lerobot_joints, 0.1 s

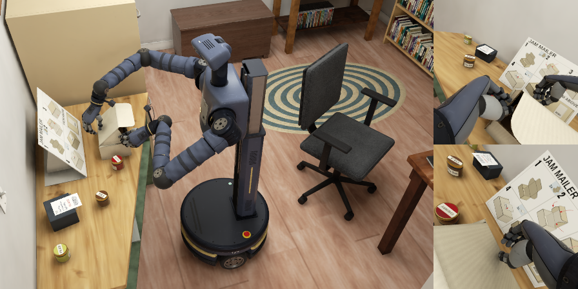R joints 90 37 -90 84 82 -62 16, 627 -137 121, -12 -7 -99, 83 54 -14, 16, tips 14 32 124, 21 63 126, 4 63 126, -13 64 121, -28 66 109. L joints 61 14 -87 120 -5 -105 160, 508 -52 131, 66 -58 -47, -64 -77 4, 4, tips 16 -33 126, 22 -54 127, 4 -50 123, -12 -50 121, -28 -49 110. Torso joints 609. Base. Camera 412 1488 1513, -17 -70 -69, -98 22 1
{"right_j1.pos": 90.0, "right_j2.pos": 36.8, "right_j3.pos": -90.3, "right_j4.pos": 84.2, "right_j5.pos": 82.4, "right_j6.pos": -61.6, "right_j7.pos": 16.5, "right_grip.pos": 17, "right_thumb_x.pos": 14.2, "right_thumb_y.pos": 32.2, "right_thumb_z.pos": 124.0, "right_index_x.pos": 20.7, "right_index_y.pos": 63.2, "right_index_z.pos": 125.7, "right_middle_x.pos": 4.5, "right_middle_y.pos": 63.0, "right_middle_z.pos": 125.6, "right_ring_x.pos": -12.8, "right_ring_y.pos": 64.0, "right_ring_z.pos": 121.4, "right_little_x.pos": -27.6, "right_little_y.pos": 65.6, "right_little_z.pos": 109.4, "left_j1.pos": 60.7, "left_j2.pos": 14.5, "left_j3.pos": -87.1, "left_j4.pos": 119.8, "left_j5.pos": -4.9, "left_j6.pos": -105.0, "left_j7.pos": 159.8, "left_grip.pos": 4, "left_thumb_x.pos": 16.0, "left_thumb_y.pos": -33.0, "left_thumb_z.pos": 125.7, "left_index_x.pos": 21.5, "left_index_y.pos": -54.4, "left_index_z.pos": 126.8, "left_middle_x.pos": 4.4, "left_middle_y.pos": -49.6, "left_middle_z.pos": 123.5, "left_ring_x.pos": -12.0, "left_ring_y.pos": -49.8, "left_ring_z.pos": 121.3, "left_little_x.pos": -27.6, "left_little_y.pos": -48.8, "left_little_z.pos": 109.6, "t1.pos": 609.2, "forward.pos": 0.0, "left.pos": 0.0, "turn_left.pos": 0.0}

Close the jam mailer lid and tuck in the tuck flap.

{"right_j1.pos": 89.7, "right_j2.pos": 37.0, "right_j3.pos": -90.4, "right_j4.pos": 84.4, "right_j5.pos": 82.2, "right_j6.pos": -61.3, "right_j7.pos": 16.7, "right_grip.pos": 20, "right_thumb_x.pos": 16.0, "right_thumb_y.pos": 29.3, "right_thumb_z.pos": 124.8, "right_index_x.pos": 20.7, "right_index_y.pos": 62.7, "right_index_z.pos": 125.8, "right_middle_x.pos": 4.5, "right_middle_y.pos": 62.9, "right_middle_z.pos": 125.5, "right_ring_x.pos": -12.8, "right_ring_y.pos": 64.1, "right_ring_z.pos": 121.4, "right_little_x.pos": -28.0, "right_little_y.pos": 65.5, "right_little_z.pos": 109.4, "left_j1.pos": 59.1, "left_j2.pos": 14.9, "left_j3.pos": -85.6, "left_j4.pos": 120.9, "left_j5.pos": -6.2, "left_j6.pos": -105.3, "left_j7.pos": 157.9, "left_grip.pos": 7, "left_thumb_x.pos": 15.9, "left_thumb_y.pos": -30.5, "left_thumb_z.pos": 125.2, "left_index_x.pos": 21.5, "left_index_y.pos": -56.9, "left_index_z.pos": 126.8, "left_middle_x.pos": 4.4, "left_middle_y.pos": -53.1, "left_middle_z.pos": 123.5, "left_ring_x.pos": -12.0, "left_ring_y.pos": -53.4, "left_ring_z.pos": 121.3, "left_little_x.pos": -27.6, "left_little_y.pos": -52.3, "left_little_z.pos": 109.6, "t1.pos": 609.8, "forward.pos": 0.0, "left.pos": 0.0, "turn_left.pos": 0.0}
